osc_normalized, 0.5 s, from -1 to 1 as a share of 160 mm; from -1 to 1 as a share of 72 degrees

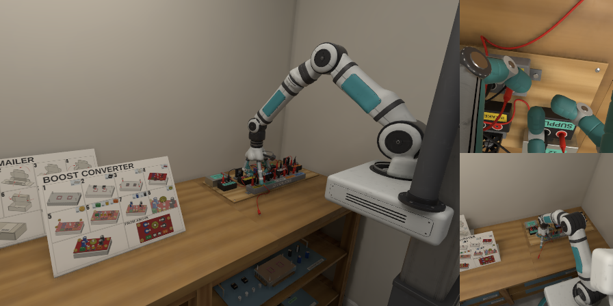R 626 53 125, 1 -6 -100, 74 67 -3, 28, tips 0 -21 133, 112 -36 130, 13 18 133, -13 17 133, -113 -37 129. Base. Camera -201 865 570, 76 -59 -28, -61 -79 4

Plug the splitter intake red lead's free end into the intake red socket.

[-0.596, 0.410, -0.392, 0.024, 0.013, 0.160, 0.79, 0.000, 0.014, -0.015, -0.006, 0.000, 0.001, -0.015, -0.016, -0.012, 0.009, -0.009, -0.012, 0.007, 0.003, 0.007, 0.000, 0.000, 0.000]
